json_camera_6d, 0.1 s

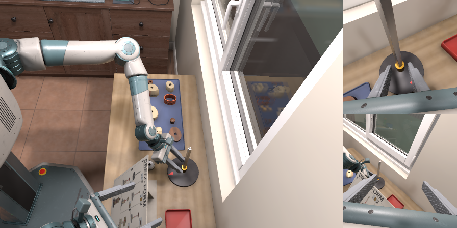R -81 260 776, 72 -12 68, 61 57 -55, 128. L 45 235 1225, 57 63 53, -31 76 -57, 45. Base. Camera 1189, 8 -57 -81
{"right": {"position": [-0.081, 0.260, 0.776], "rotation": [0.321, -0.815, -0.482, 0.612, 0.567, -0.552], "gripper": 0.128}, "left": {"position": [0.045, 0.235, 1.225], "rotation": [0.759, -0.163, -0.630, -0.308, 0.763, -0.568], "gripper": 0.045}, "base": [0.000, 0.000, 0.000]}

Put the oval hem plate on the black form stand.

{"right": {"position": [-0.082, 0.260, 0.776], "rotation": [0.321, -0.816, -0.480, 0.611, 0.566, -0.553], "gripper": 0.128}, "left": {"position": [0.028, 0.195, 1.223], "rotation": [0.729, -0.080, -0.680, -0.432, 0.717, -0.548], "gripper": 0.048}, "base": [0.000, 0.000, 0.000]}
